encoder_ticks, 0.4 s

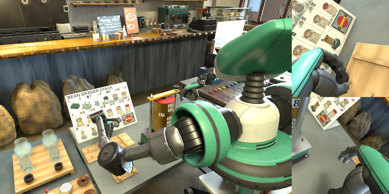R joints 86 55 -77 106 73 -59 18, 548 -139 229, 0 -1 -100, 82 57 0, 71, tips 15 6 125, 24 92 125, 6 91 125, -10 40 66, -21 39 60. L joints 44 47 -31 69 71 -57 -30, 609 362 66, 0 0 -100, -88 48 0, 24, tips 15 -26 124, 24 -65 126, 6 -66 125, -11 -43 56, -22 -42 51. Torso joints 235. Base. Camera -316 529 790, 82 -35 -45, -39 -92 1
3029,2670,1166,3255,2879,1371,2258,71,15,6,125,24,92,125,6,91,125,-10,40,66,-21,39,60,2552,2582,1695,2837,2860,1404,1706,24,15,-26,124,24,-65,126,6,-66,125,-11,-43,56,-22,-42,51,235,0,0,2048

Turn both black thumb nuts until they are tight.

3091,2579,1200,3168,3054,1313,2027,45,15,16,124,24,75,125,6,76,125,-10,40,66,-21,39,60,2548,2663,1718,3054,2847,1311,1871,9,16,-40,120,23,-57,123,6,-59,122,-10,-43,56,-21,-41,52,235,0,0,2048
